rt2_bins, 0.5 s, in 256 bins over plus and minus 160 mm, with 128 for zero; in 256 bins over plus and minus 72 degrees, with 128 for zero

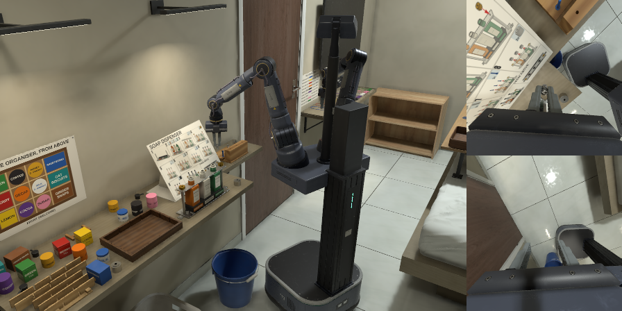R 401 -440 196, 0 0 -100, -100 -4 0, 55. L 343 422 185, 0 0 -100, -54 -84 0, 12. Base. Camera -1305 1409 982, 76 -50 -41, -56 -83 -2

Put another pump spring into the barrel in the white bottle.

0 128 128 128 128 128 128 127 55 202 150 128 128 163 255 128 128 128
